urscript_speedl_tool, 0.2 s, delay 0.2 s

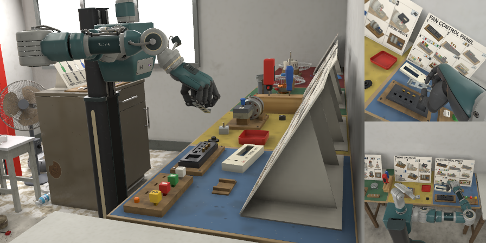R 43 228 1036, 8 98 19, 93 0 -37, 6, tips 18 32 106, 18 61 108, 6 45 63, -10 42 56, -22 42 51. Camera 383, -1 24 97, 100 6 0

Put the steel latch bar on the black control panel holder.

speedl(in_tool([-0.006, -0.024, 0.191, -0.01, 0.06, 0.01]), a=5)
rq_move(255)
set_thumb([0.000, 0.000, 0.000])
set_index([0.000, 0.000, 0.000])
set_middle([0.000, 0.000, 0.000])
set_ring([0.000, 0.000, 0.000])
set_little([0.000, 0.000, 0.000])
